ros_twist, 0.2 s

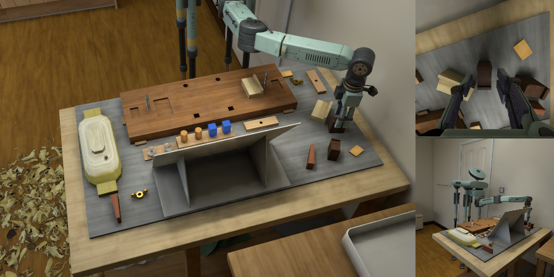R 825 209 83, 0 0 -100, 96 -29 0, 50. Base. Camera 1602 -505 1120, -61 18 -78, 28 96 1

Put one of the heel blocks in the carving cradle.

twist: {linear: {x: 0.001, y: 0.000, z: -0.068}, angular: {x: 0.00, y: 0.00, z: 0.00}}
gripper: {position: 0.050}
cmd_vel: {linear: {x: 0.000, y: 0.000}, angular: {z: 0.00}}
